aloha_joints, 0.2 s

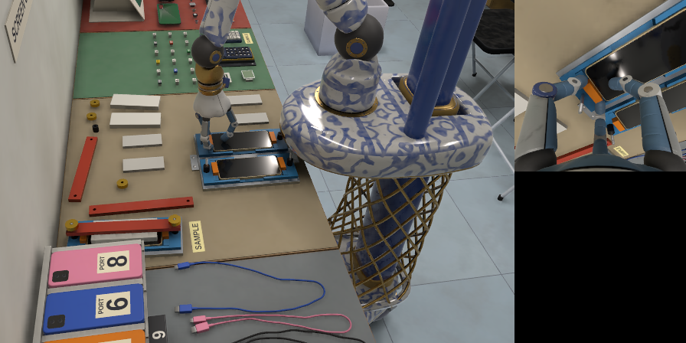R joints 24 36 23 129 -32 26 -95, 389 -23 35, -8 1 -100, -50 87 4, 39, tips 0 -30 146, 20 11 144, -26 15 147. Torso joints 580. Base. Camera 545 1066 892, -19 -73 -66, -98 19 7
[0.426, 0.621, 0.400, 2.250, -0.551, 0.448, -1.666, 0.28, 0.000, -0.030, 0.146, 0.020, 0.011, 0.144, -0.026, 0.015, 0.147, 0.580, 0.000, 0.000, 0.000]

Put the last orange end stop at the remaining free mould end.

[0.424, 0.622, 0.399, 2.249, -0.552, 0.449, -1.665, 0.29, 0.000, -0.032, 0.146, 0.021, 0.012, 0.144, -0.027, 0.015, 0.147, 0.580, 0.000, 0.000, 0.000]
